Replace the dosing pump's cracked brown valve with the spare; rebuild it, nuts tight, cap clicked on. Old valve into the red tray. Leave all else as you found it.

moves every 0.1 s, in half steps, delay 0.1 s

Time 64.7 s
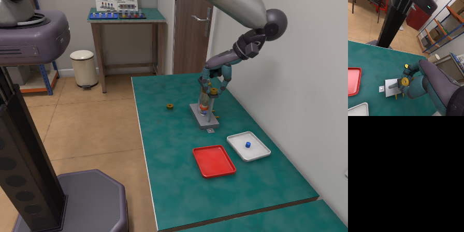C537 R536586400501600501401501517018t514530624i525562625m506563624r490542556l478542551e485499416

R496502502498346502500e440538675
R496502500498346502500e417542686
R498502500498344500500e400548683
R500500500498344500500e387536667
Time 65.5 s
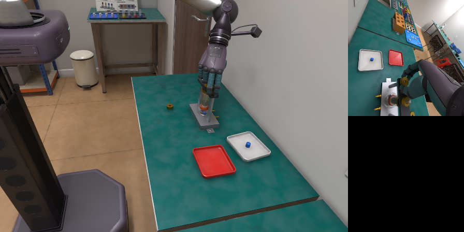C537 R536587400500600502491502400018t515530624i524563625m506563624r490543556l478542551e458501461

R498498498496356496500
R496500496498362496500
R498498498498388496500t501512497i499493498m500496499
R498498500498428496500t499500500i500499500m500501500
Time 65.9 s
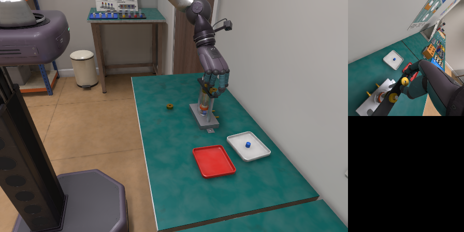C537 R536587400498600502563502422019t516529624i523564626m506562623r490543555l478542551e457480454

Rt498498500i500501500m500503501
Rt498497500i500504500m500505501
R498498500t498495500i500506500m500507501r500499502l500499501
R498498498500498498500t498495500m501508501r500498506l501497503
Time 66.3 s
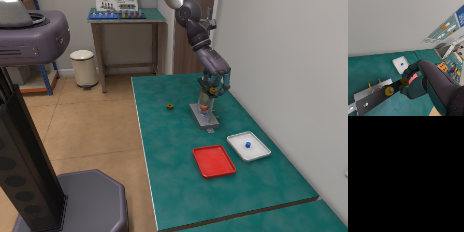C537 R536587400499600500579501438023t516527624i524566626m505565624r490543555l478542551e458473448

Rt499495500m501503501r500499504l500499504
Rr500499503l500499503
R500492498m500499500r500499505l501499505
R500482498t500501500
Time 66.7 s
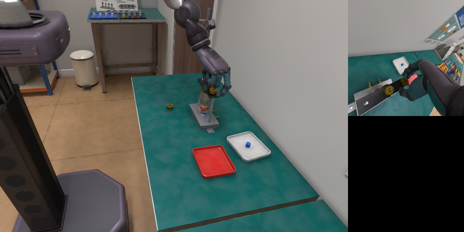C537 R536587400500600500579500439034t515522624i524571626m506571626r490541561l478540555e458473447

R498480496500520500500r500500504l501500504
R498486496500554500500l500500502
R498492500500590500500
R500494504500618500500
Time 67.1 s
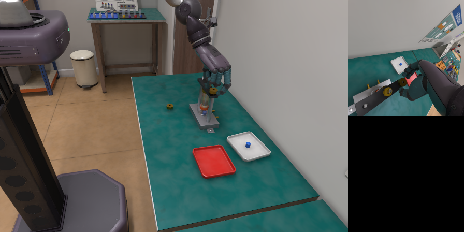C537 R535585399499600501569501428033t515523624i524571626m506570625r490540566l479539559e454483458

R503494506500638500500
R500496502498648500500
R498498498498654500500
R496498496496656502500
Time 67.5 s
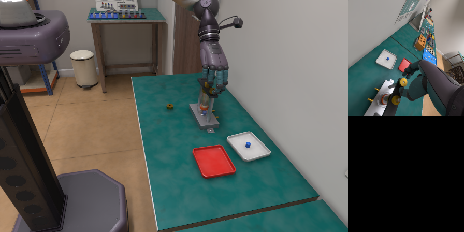C537 R536584400501600502504502400032t515523624i524571626m506570625r490540566l479539560e458506463

R495498494498656502500
R495498494500656504500
R495498494500656504500
R495498494502654504500
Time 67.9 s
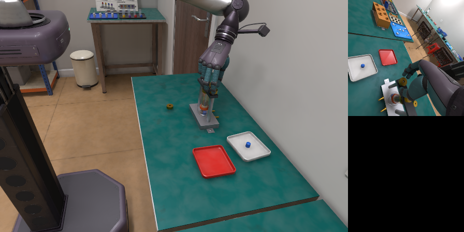C537 R536584400502600500428501430032t515523624i524571626m506570625r490540566l479539560e473512446

R495496494502654502500
R497494494502654502500e557474369
R497494494504656502500
R500494496504656502500
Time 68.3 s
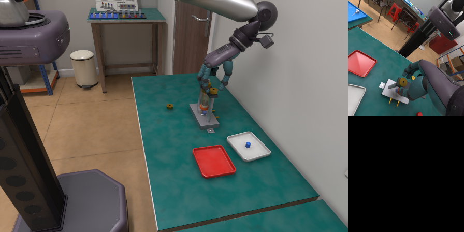C537 R536584400501600499400501495032t515523624i524571626m506570625r490540566l479539560e481512431

R500494498504656500500
R500496498504656500500
R500496500504658500500
R498496498502658500500
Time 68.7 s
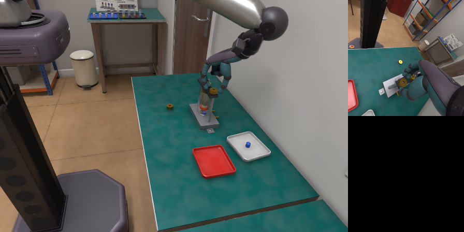C537 R536584400500600499437501578032t515523624i524571626m506570625r490540566l479539560e484501421

R498496498502656500500
R498496498502654500500
R498498498502654500500
R498498498500654500500
